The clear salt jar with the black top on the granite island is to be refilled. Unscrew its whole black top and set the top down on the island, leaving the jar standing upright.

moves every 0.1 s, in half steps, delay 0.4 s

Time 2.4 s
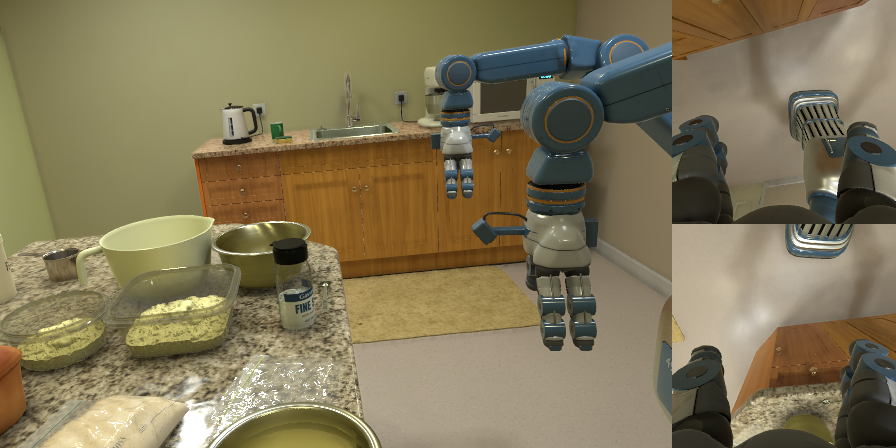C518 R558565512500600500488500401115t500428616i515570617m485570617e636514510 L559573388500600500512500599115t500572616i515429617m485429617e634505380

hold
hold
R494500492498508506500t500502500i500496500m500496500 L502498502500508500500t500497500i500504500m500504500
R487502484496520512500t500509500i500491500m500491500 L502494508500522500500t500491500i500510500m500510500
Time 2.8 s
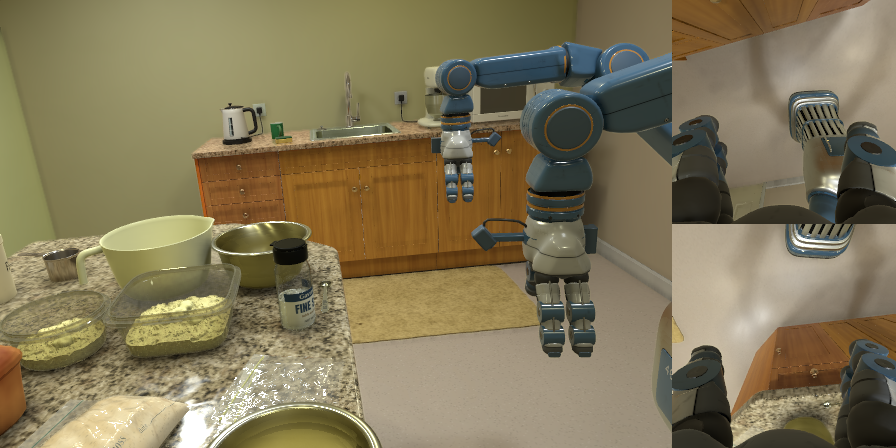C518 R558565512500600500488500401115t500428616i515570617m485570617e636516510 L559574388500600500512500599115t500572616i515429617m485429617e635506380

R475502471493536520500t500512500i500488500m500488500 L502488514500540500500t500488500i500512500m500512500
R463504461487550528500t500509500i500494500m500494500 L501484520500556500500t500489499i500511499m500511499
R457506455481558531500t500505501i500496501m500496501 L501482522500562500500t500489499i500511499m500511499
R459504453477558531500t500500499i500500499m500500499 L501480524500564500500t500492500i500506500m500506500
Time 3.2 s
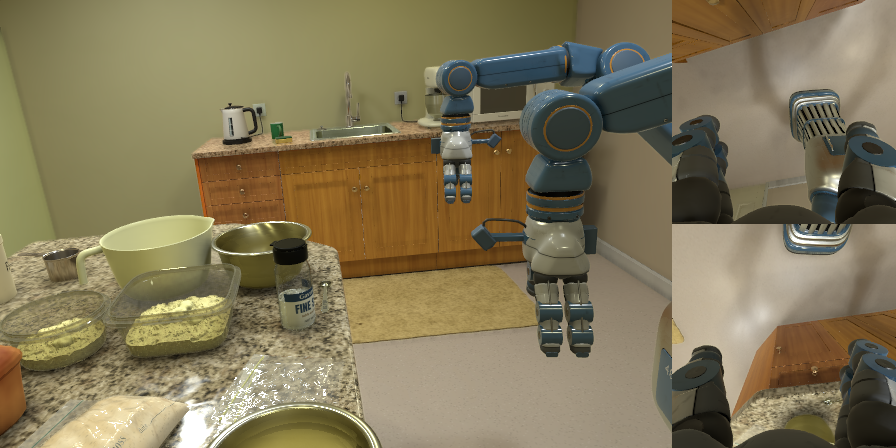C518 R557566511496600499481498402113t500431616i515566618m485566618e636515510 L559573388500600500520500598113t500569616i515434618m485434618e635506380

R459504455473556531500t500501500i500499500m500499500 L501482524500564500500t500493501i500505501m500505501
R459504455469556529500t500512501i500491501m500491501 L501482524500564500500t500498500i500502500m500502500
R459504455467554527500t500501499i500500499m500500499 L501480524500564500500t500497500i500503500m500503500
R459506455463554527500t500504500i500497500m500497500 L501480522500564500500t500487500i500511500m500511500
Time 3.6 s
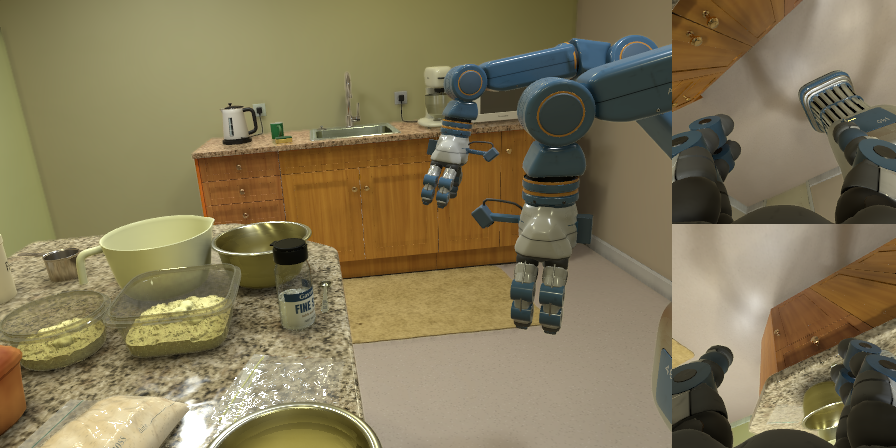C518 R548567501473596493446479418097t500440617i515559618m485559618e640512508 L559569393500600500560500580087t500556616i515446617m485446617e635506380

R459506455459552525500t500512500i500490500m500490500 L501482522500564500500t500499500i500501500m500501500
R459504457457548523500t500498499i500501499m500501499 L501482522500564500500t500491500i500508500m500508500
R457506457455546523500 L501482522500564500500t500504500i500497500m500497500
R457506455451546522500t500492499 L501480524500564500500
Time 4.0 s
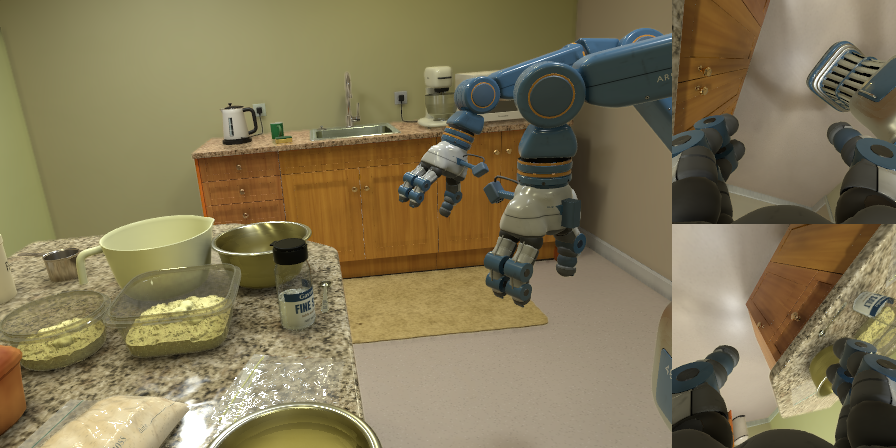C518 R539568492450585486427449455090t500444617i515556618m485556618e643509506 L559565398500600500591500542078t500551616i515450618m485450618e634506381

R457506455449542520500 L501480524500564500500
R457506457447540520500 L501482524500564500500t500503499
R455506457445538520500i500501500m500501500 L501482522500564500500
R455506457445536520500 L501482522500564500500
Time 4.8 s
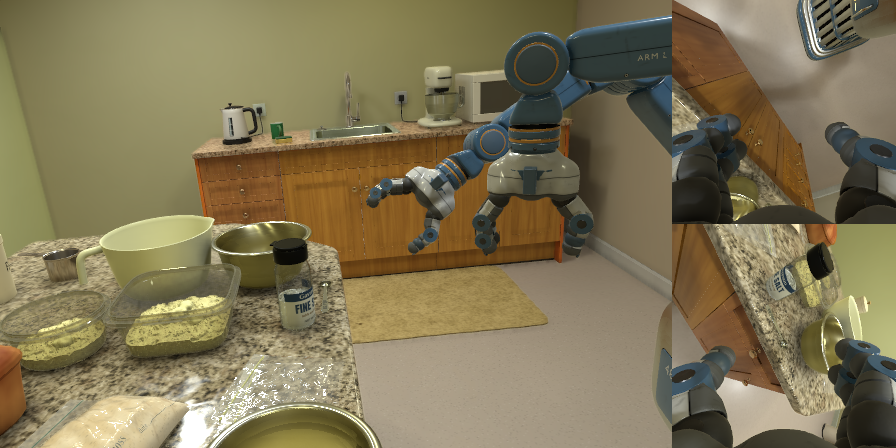C518 R521571473417552479444430545092t500442616i515557617m485557617e637511499 L559558408500600500589500454078t500551616i515450618m485450618e633507382

R451506456437520520500 L501480522500564500500
R451504456439518520500 L501480524500564500500
R457504463447514516500 L501484520500554500500
R465504469458508513500 L502490514500542500500
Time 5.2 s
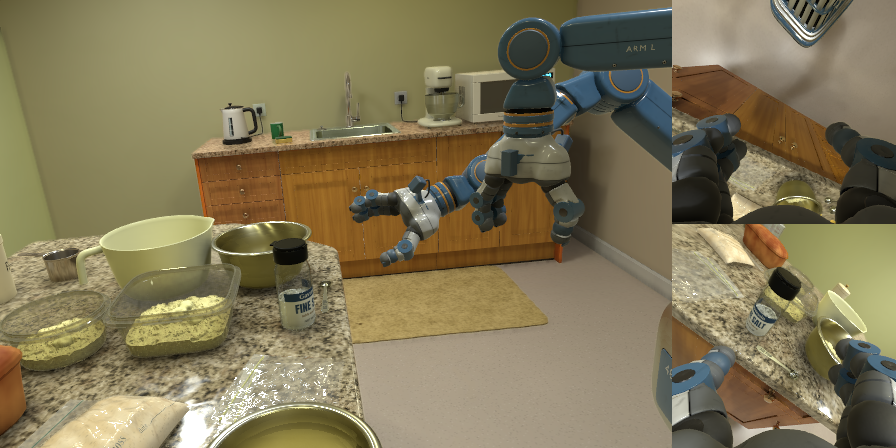C518 R510573462406528480469458585093t500442616i515557617m485557617e625522499 L559553413500600500552500415078t500551616i515450618m485450618e630508384

R479502479472504509500 L502492508500528500500
R488500488484502507500 L500494506500516500500
R494498494492502504500 L500496504500508500500
R498500498
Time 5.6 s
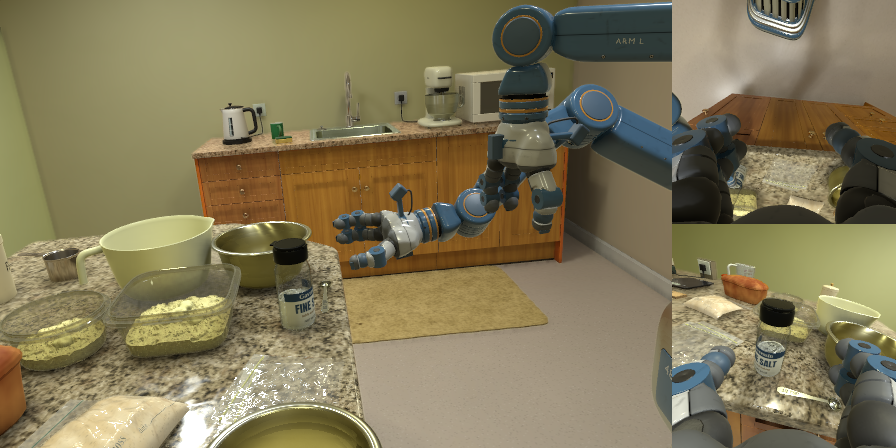C518 R500574454402510483482493598093t500442616i515557617m485557617e614536499 L559550418500600500514500401078t500551616i515450618m485450618e629509385

hold
hold
hold
hold
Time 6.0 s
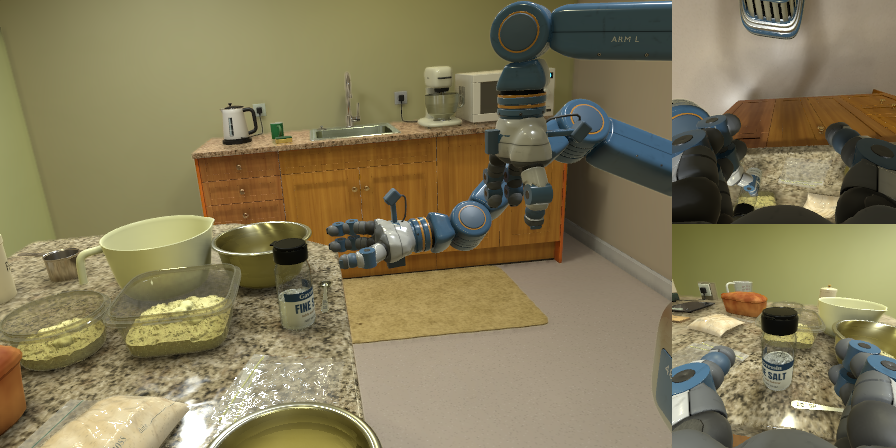C518 R498574453401505484484500599093t500442616i515557617m485557617e612540498 L559549418500600500505500400078t500551616i515450618m485450618e628509386

R502498498
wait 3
R484516494t500505500i500494500m500494500
R466536487
R449556482
R439560482t500505500i500494500m500494500
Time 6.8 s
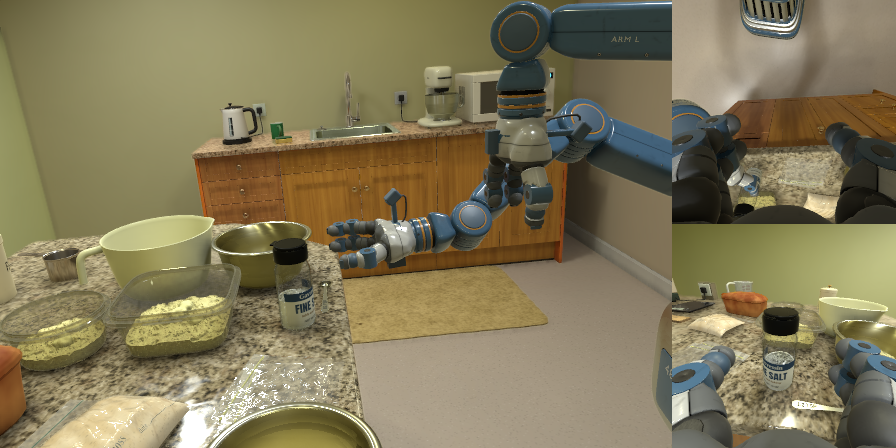C518 R498574452401505484484500599093t500442616i515557617m485557617e612540498 L559549418500600500506500400078t500551616i515450618m485450618e628509386

R438554484t500505500i500494500m500494500
R444544486i500494500m500494500
R460530491t500505500i500495500m500495500
R476518495t500505500i500495500m500495500
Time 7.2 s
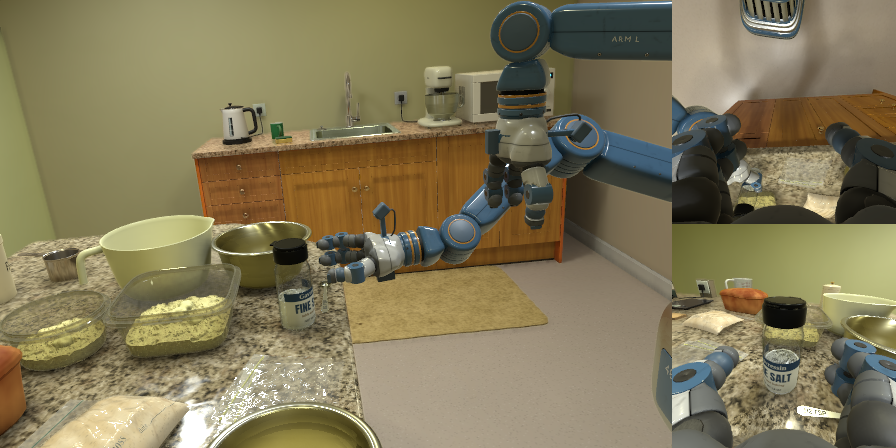C518 R490583449401506484484500599083t500446616i515552617m485552617e606554491 L559549418500600500506500400078t500551616i515450618m485450618e628509386

Rt500505500i500495500m500495500
R498500500t500505500i500495500m500495500
Rt500505500i500495500m500495500
Rt500505500i500495500m500495500
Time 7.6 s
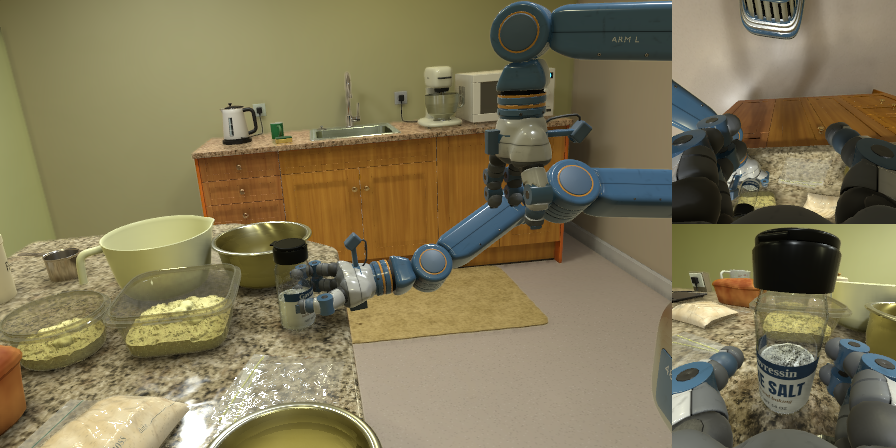C518 R479591447401506484484500599072t500451616i515546617m485546617e602569481 L559549418500600500506500400078t500551616i515450618m485450618e628509386

Rt500505500i500500501m500500501
Rt500505500i500501500m500501500
Rt500505500
Rt500505500
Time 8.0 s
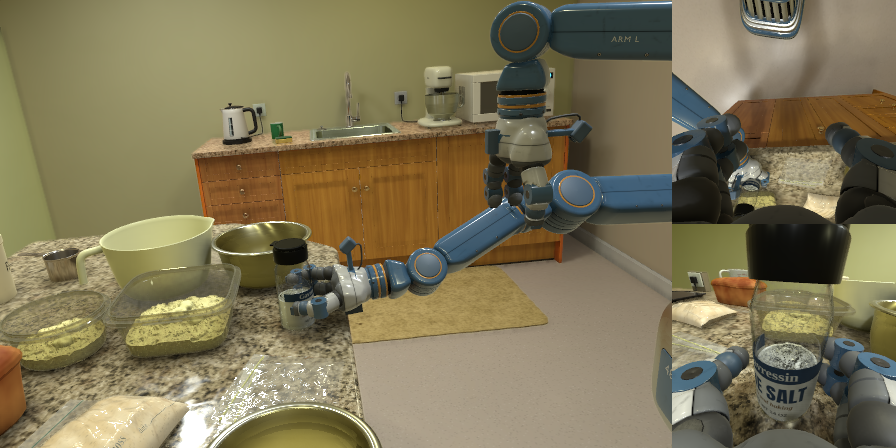C518 R478592447401505484484500599064t500456616i515542617m485542617e602570480 L559549419500600500506500400078t500551616i515450618m485450618e628509386

Rt500505499i500496500m500495500
Rt500513496i500487498m500487498
Rt500520491i500480495m500480495
Rt500522490i500480494m500480494
R502494500t500523490i500479494m500479494 L502498500500504500500
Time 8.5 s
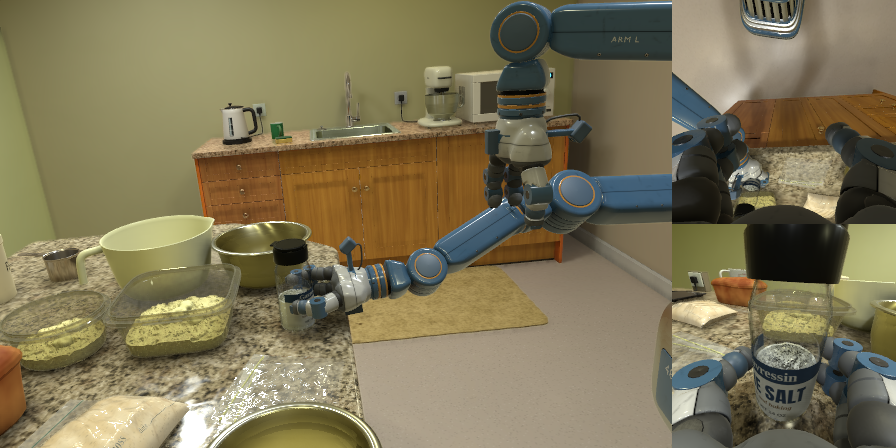C518 R478592447401505484484500599056t500463616i515541617m485541617e602570480 L559549418500600500506500400078t500551616i515450618m485450618e628509386

R502482500 L502498504500512500500
R510464500500496502500 L502496510500528500500
R526448499500490500500 L501494518500546500500
R552452500500482500500 L503492524500558500500
R582472495500470500500 L503490526500560500500
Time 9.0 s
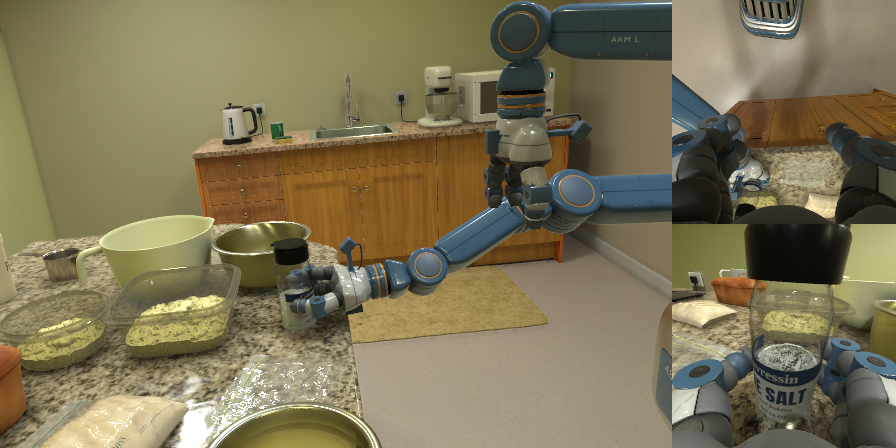C518 R478592447401506484484500599053t500464615i515540617m484540617e602570481 L559549419500600500503500400078t500551616i515450618m485450618e628509386

R602488493500464500500 L501490524500560500500
R606492491500462500500 L501492524500562500500
R606494489500460500500 L501492524500562502500
R608494489498460502500 L501492522500560500500
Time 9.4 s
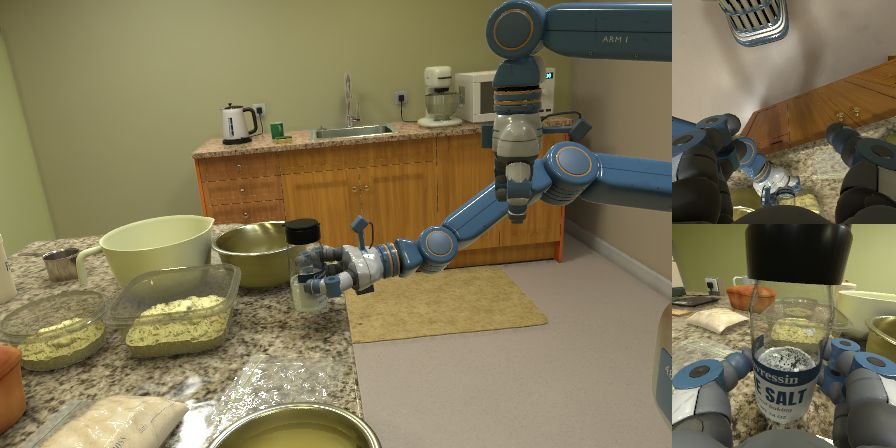C518 R489583446404506471471500596053t500464615i515540617m484539617e606555496 L559548423500600500463500407078t500551616i515450618m485450618e626511388

R608494489498460502500 L501490524500560500500
R606496489500460500500e541540591 L501490524500562500500
R604496489500460500500e541568589 L501492522500560500500
R602496487500460500500 L501494522500556500500
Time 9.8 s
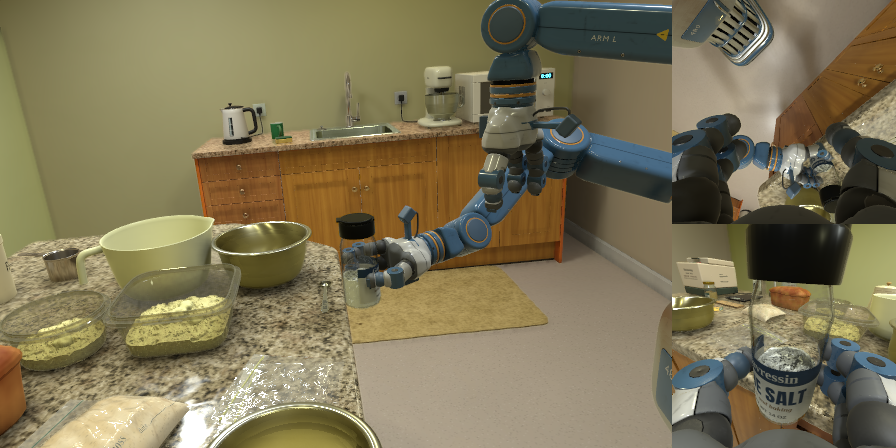C518 R509582445414506449449500586053t500464615i515540617m484539617e612551513 L559546428500600500429500430078t500551616i515450618m485450618e624512389

R598496491498464500500 L501496522500556500500
R598494497498464502500e541686545 L501498524500558500500
R598492497498464502500e537660519 L501502522500556500500
R586490495498468502500e530604507 L501510518500548500500
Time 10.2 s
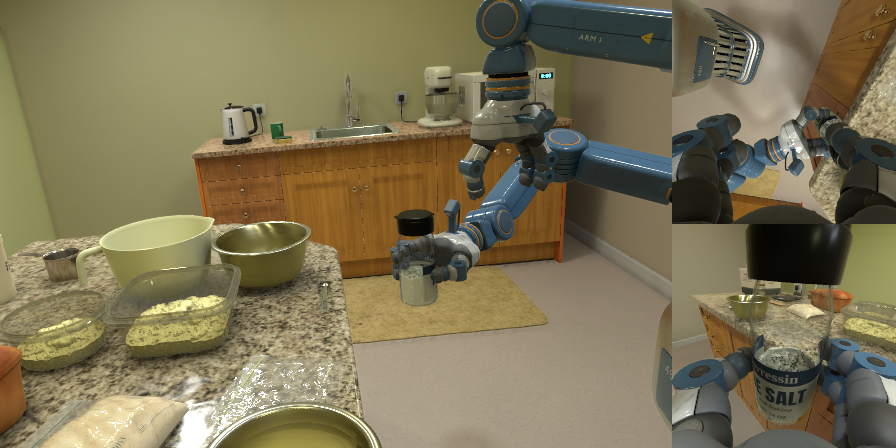C518 R534582442436506424424500565053t500464615i515540617m484539617e623565538 L559544434500600500404500473078t500551616i515450618m485450618e620514393

R564494496500476502500e520562501 L502516512500536502500
R542498495500484500500e512540498 L502520506500522500500
R524498497498490500500e506522498 L502516504502510500500
Re502510498 L502510502
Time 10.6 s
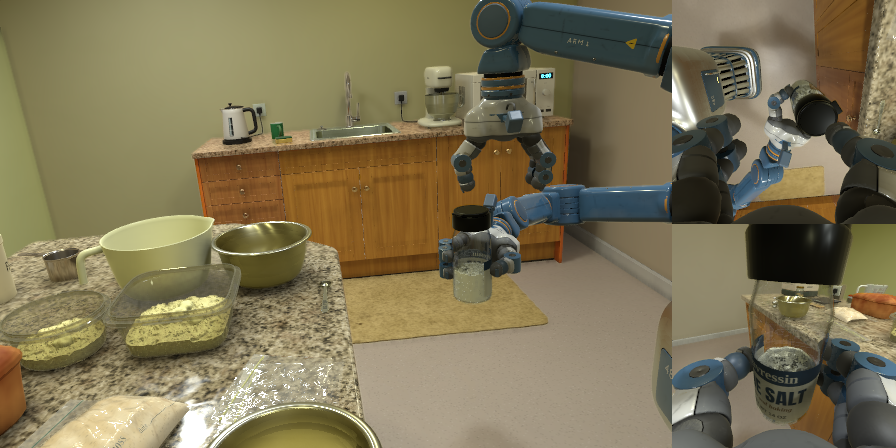C518 R554581441456505410410500544053t500464615i515540617m484539617e631595544 L559545438500600500401500514078t500551616i515450618m485450618e618516396

R502498500 L502502500500500500500
hold
hold
hold
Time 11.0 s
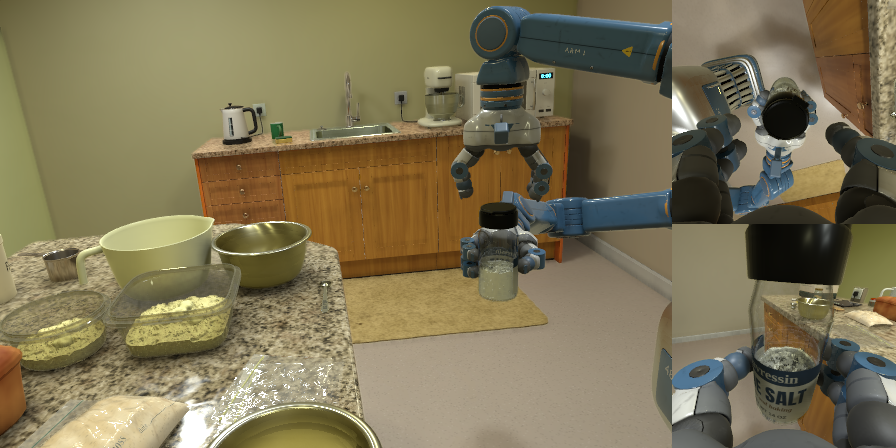C518 R560581441463505407407500537053t500464615i515540617m484539617e632600544 L559549439500600500403500524078t500551616i515450618m485450618e618516394

L498528500t500495501i500504500m500504500
L496554502
L496550500t500495500i500504500m500504500
L498532500t500495500i500505500m500505500
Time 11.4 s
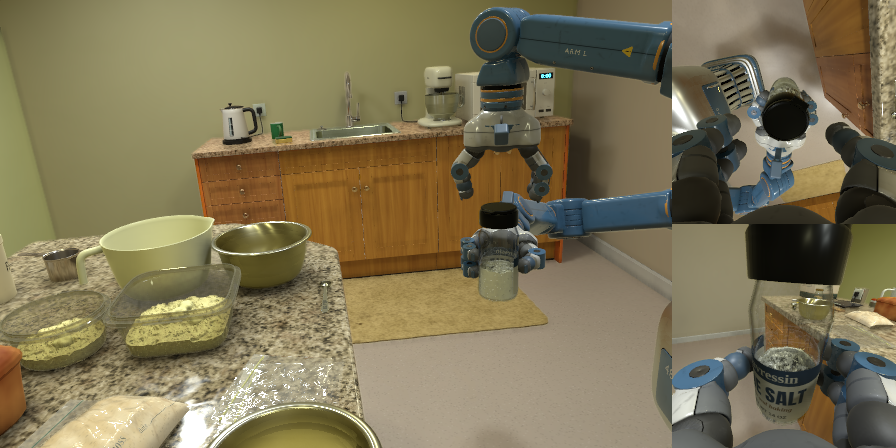C518 R560581441463505407407500537053t500464615i515540617m484539617e632600544 L559549439500600500403500524078t500551616i515450618m485450618e618516394

Lt500495500
L500502500t500495500i500505500m500505500
L500500500t500495500i500505500m500505500
Lt500495500i500505500m500505500
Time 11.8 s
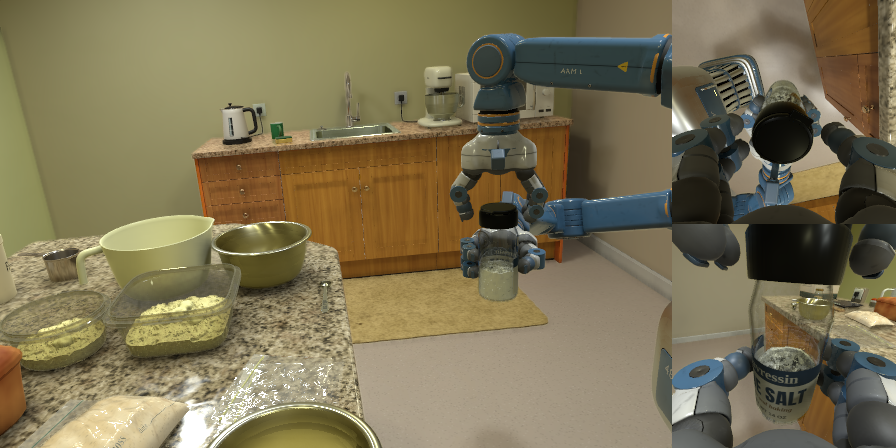C518 R560581441463505407407500537053t500464615i515540617m484539617e632600544 L558558440500600500403500524069t500546616i515454618m485454618e617517392

Lt500495500i500505500m500505500
Lt500495500i500506500m500506500
Lt500494500i500506500m500506500
Lt500494500i500506500m500506500
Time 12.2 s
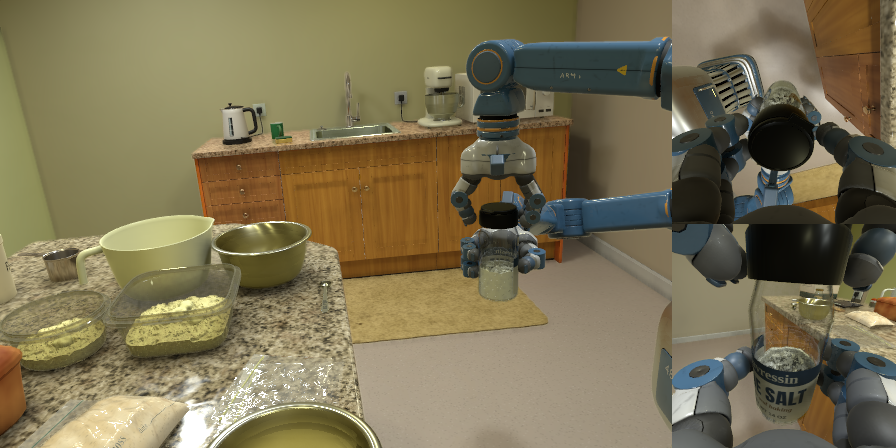C518 R560581441463505407407500537053t500464615i515540617m484539617e632600544 L558559440500600500403500524060t500541616i515459618m485459618e617517392

Lt500500499i500500499m500506500
L502498500500498500500t500491497i500508498m500507498
L502498500500486500500t500482493i500515495m500514495
R502498500500502500500 L500498500500468500500t500475488i500521492m500519492
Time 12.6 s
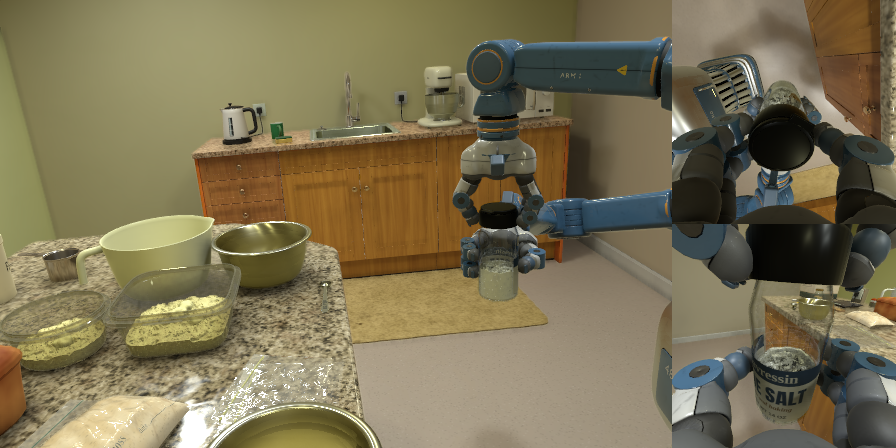C518 R560581441463505407407500537053t500464615i515540617m484539617e632600544 L558559440500600500403500524050t500536617i515463618m485464618e617517391

R502500500500504500500 L500498498500438502500t500476489i499520493
R500500500500506500500 L500498498500412502500i496519493m497520492
R500500500500508500500t500521492i500477493m500477493 L502496498500396500500i491518494m493521492e506496506
R500498502500510500500 L502496498500388500500i489518494
R500500502500512500500 L502498500500386500500
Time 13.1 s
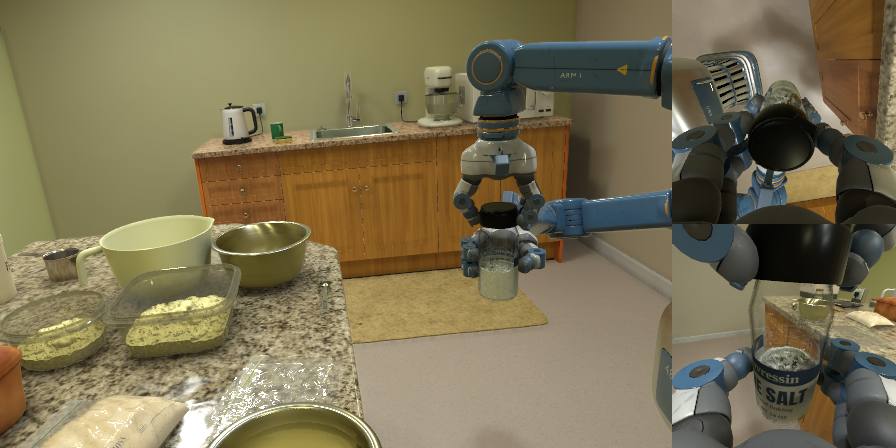C518 R560581441463505407407500537053t500465615i515540618m485540618e632600544 L558559440500600500400500507047t500534615i520465617m488465617e618516392

R500498500500510500500 L504496500500388500500i496520493m499520493
R500500498500508500500 L504496500500390500500
R500500498500508500500 L502498500502392500500
R502500498502508500500 L502498502502392500500
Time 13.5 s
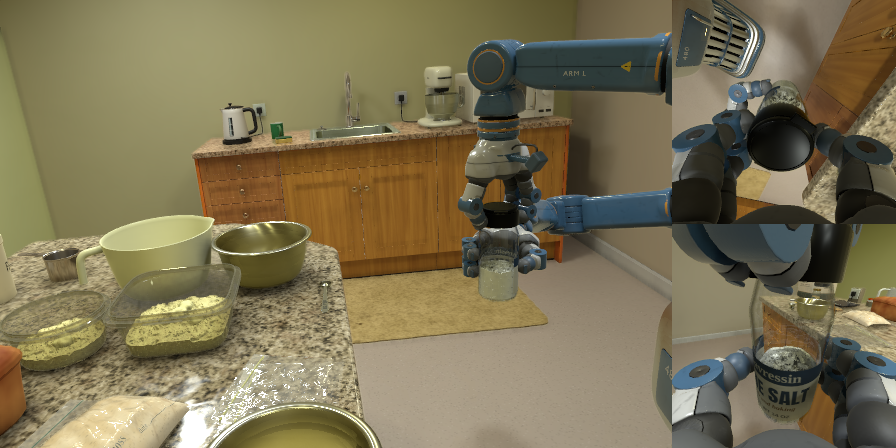C518 R560581441459505409409500541053t500465615i515540618m485540618e633595547 L558559439500600500423500436046t500534615i516465617m484466617e620515394

R502498498502506500500 L502496502502390500500m502519493
R502498496500506500500 L502496502502390500500
R502500496500506500500 L500496502500392500500
R504500496500506500500e498408492 L502496502500392500500
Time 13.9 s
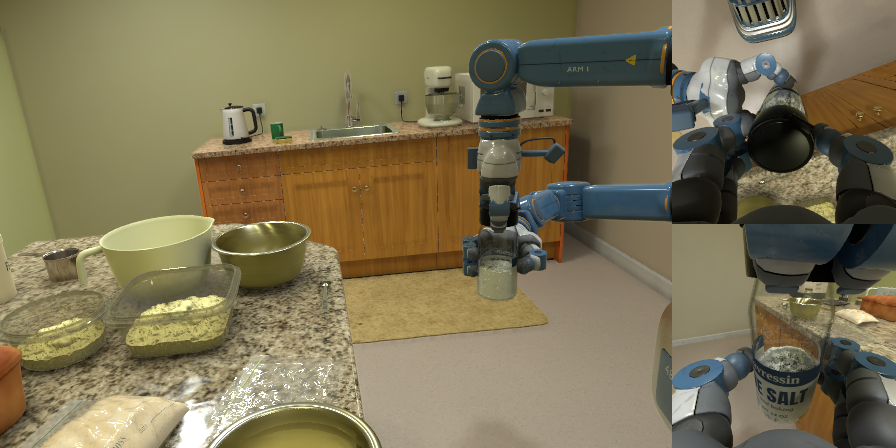C518 R560581441454505412411500546053t500465615i515540618m485540618e634585549 L558559439500600500494500400046t500534615i515464618m483466617e622513396

R502500498502506500500e498402486 L502496502502392502500
R502500498502506500500 L500496502502392502500
R502500498502506500500 L500496502502392502500
R502500498502508500500 L500496502500390500500
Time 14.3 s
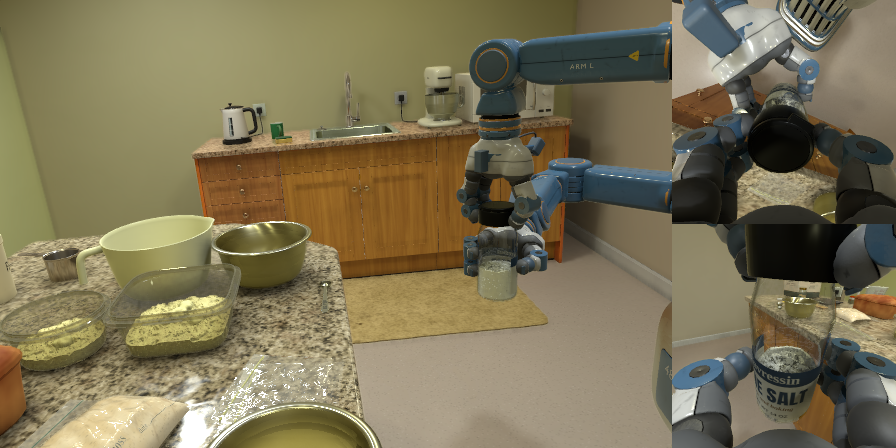C518 R560581441450505414413500550053t500465615i515540617m484540618e634575549 L559559439500600499561499421046t500534615i515464618m483466617e623512398

R502498498502508502500 L500496502500390500500
R502500498502506502500 L500496502500392502500m503519493
R502500498502506502500 L500496502500392502500
R502500498502508500500 L500496502500392500500
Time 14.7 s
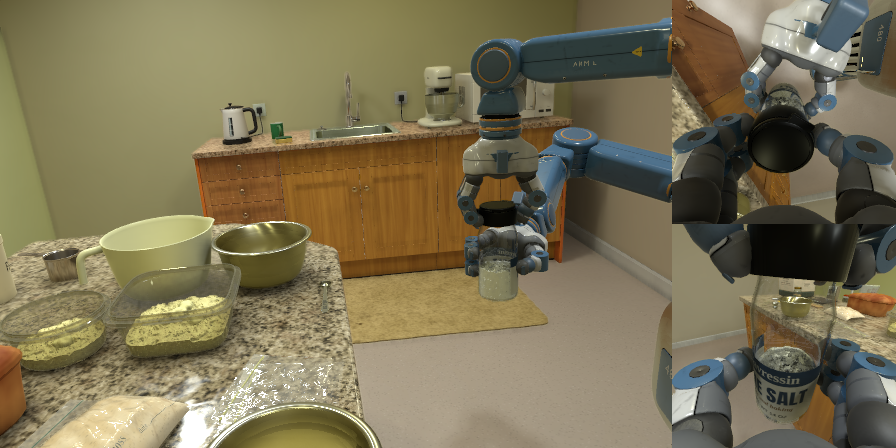C518 R560581441446505416416501554053t500465615i514540617m484540618e634559547 L559559440500600500599500490046t500534615i515464618m483466617e626510401

R502500498502508500500 L498496500502392500500
R502500498500506502500 L500496500502392500500
R502500498500506502500 L500496502500390500500
R500500498502506500500 L500498502500390500500
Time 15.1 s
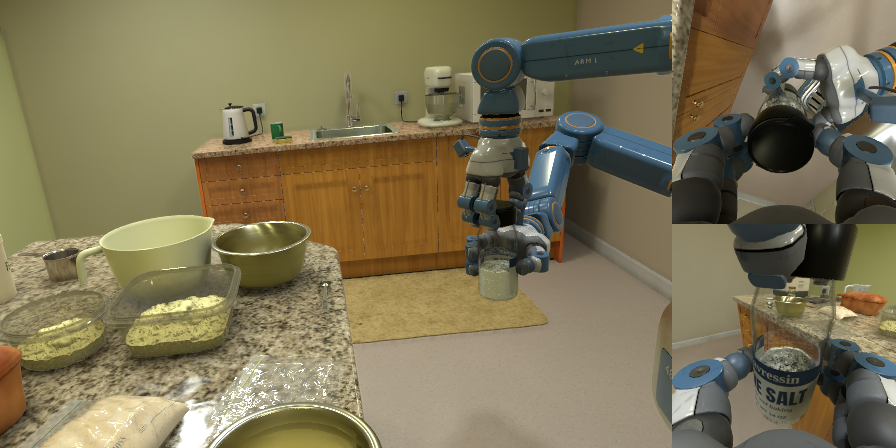C518 R560581441442505419419500558053t500464615i514540618m484539618e634550544 L559558440500600499575500566046t500534615i515464618m483466617e627509404

R500500498502506500500 L500496500500392500500
R502500498500506500500 L500496500500392500500
R502500500500506500500 L500496500500396500500
R502500498500504500500 L500496500502418500500i497521492m504519492
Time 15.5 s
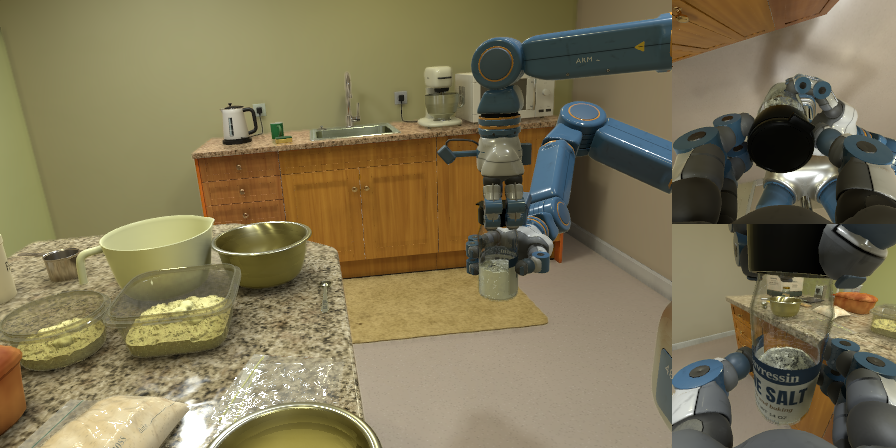C518 R560580441437505423422500563053t500464615i515540618m484539617e634544540 L558558440500600500493500600046t500534615i515464618m484466617e629509408

L500498500502444502500
R500500498500502500500 L500498500500472502500
hold
hold
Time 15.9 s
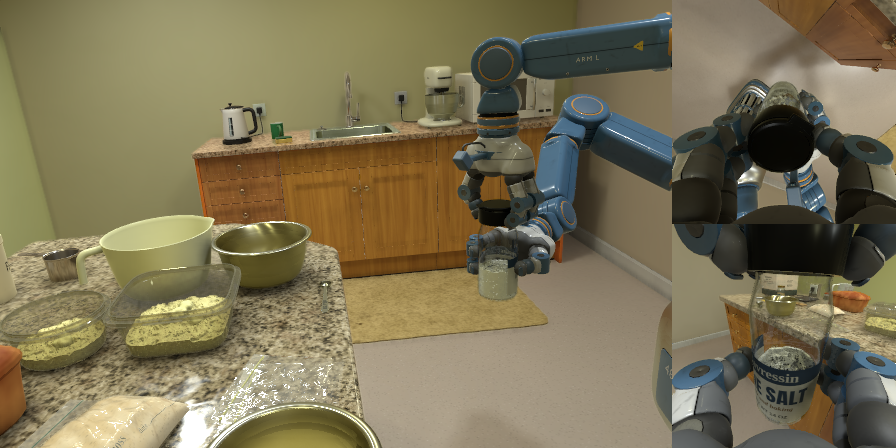C518 R561580441434505425425500566053t500464615i515540618m485539617e634541538 L558558440501600500425501567046t500534615i515464618m484466617e630509412

L502500498500500500500
hold
hold
hold
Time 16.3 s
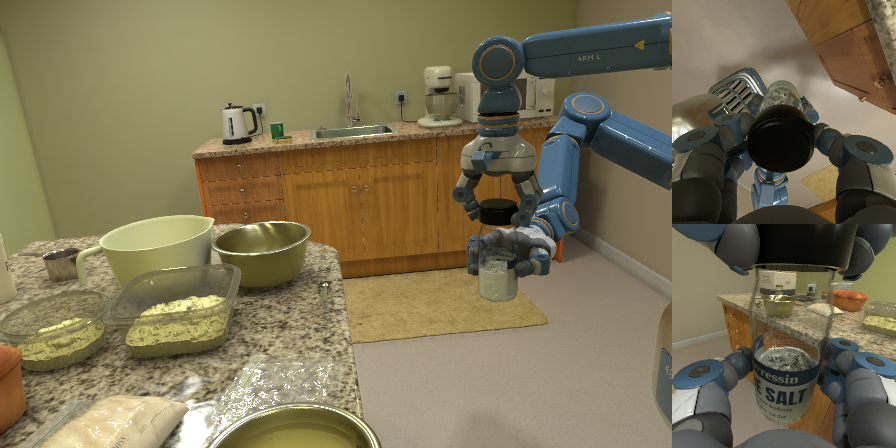C518 R560581440433505426426500567053t500464615i515539618m484539617e633541538 L558558440500600500415500552046t500534615i516465617m485466617e630509412

hold
Lt500488496i498511497m502510497
L500500500t500499500i500501500m500501500
Lt500501500i500499500m500499500
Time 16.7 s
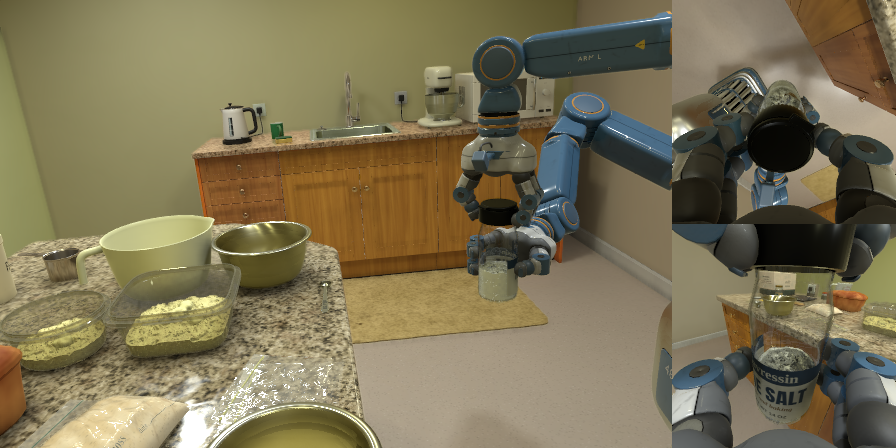C518 R560581440433505426426500567053t500464615i515539618m484539617e633541538 L558558440500600500414500552046t500534615i516465617m485466617e631508412

L502498500t500501500i500499500m500499500
Lt500502500i500498500m500498500
R502498500 Lt500502500i500498500m500498500
Lt500509500i499492500m501491500
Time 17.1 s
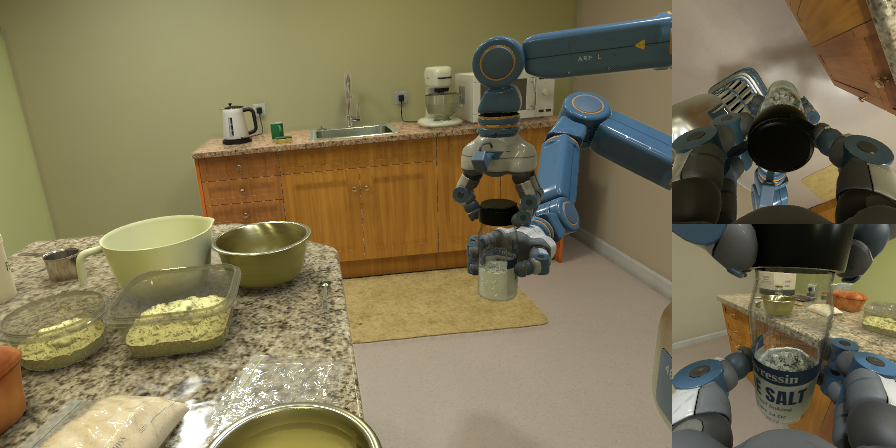C518 R560581440433505426426500567053t500464615i515539617m484539617e633541538 L558558440500600500415500552049t500536616i516463618m484465618e630509412

L500498500500502500500t500514500i499488500m501487500
L500494500500510506500t500512500i499490500m501489500
L500490498500522514500t500507500
L502482498497544528500
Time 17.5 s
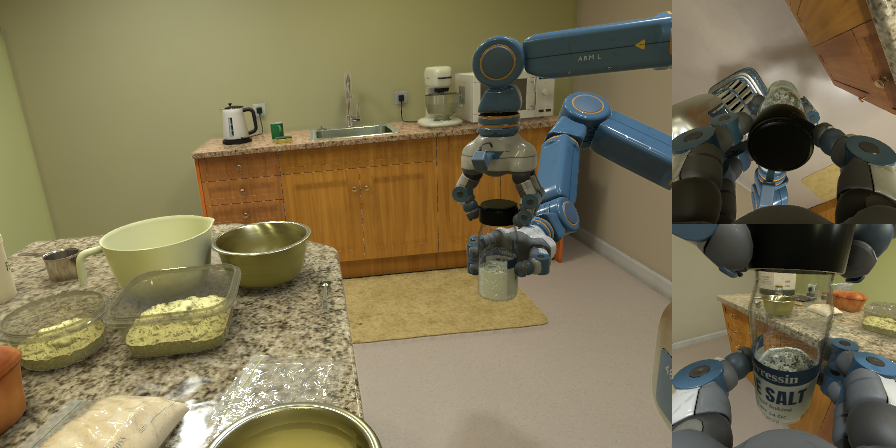C518 R560581440433505426426500567053t500464615i515539617m484539617e634541538 L558558440500600500415500552053t500538616i516461618m484463618e631508412

L502474498495564540500
L502476500489572546500e560464444
L502482500483570545500
L502492500475568547500
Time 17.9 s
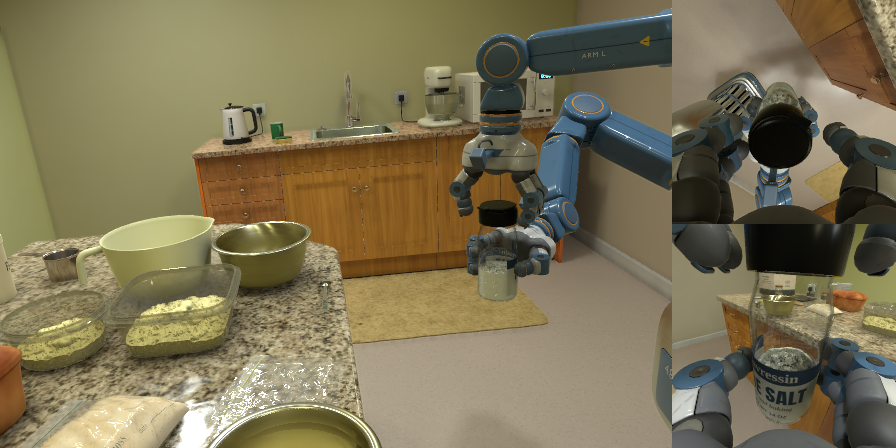C518 R560581440433505426426500567053t500464615i515539617m484539617e634541538 L558557440495600500419496559075t500549616i515452618m485452618e633507411

L502500502471566547500
L504508504467560545500
L504514504465554543500
L504512504471540533500
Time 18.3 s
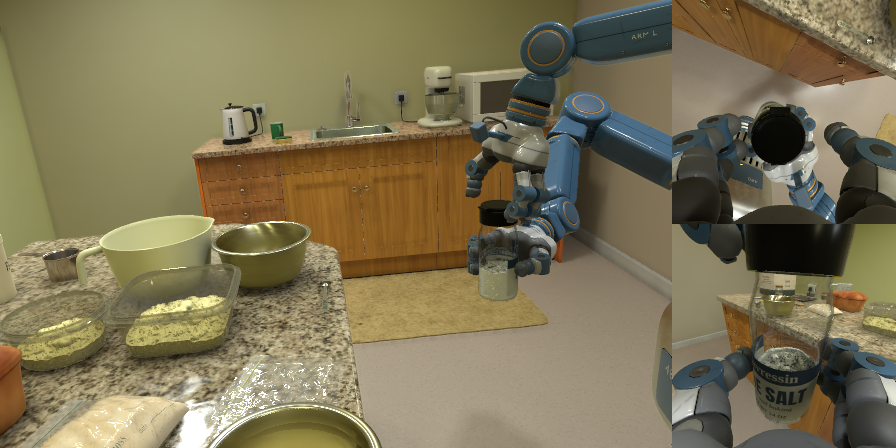C518 R560581440433505426426500567053t500464615i515539617m484539617e634541538 L558552439460592502468484594076t500550616i515451618m485451618e648498398

L504508502481522521500
L502504500492510510500
L500500500
hold
